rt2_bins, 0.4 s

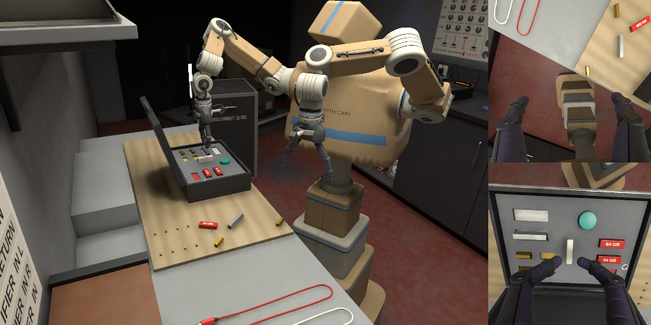R 316 -417 156, 0 0 -100, 50 87 0, 23, tips 0 -20 146, 0 20 146. L 405 59 228, 0 0 -100, 0 -100 0, 126, tips 0 75 146, 0 -74 147. Base. Camera 1200 458 686, -71 -55 -45, -61 79 -1

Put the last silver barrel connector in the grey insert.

0 128 128 128 128 128 128 208 128 128 128 128 128 128 128 128 128 128 128 128 0 128 128 128 128 128 128 126 136 143
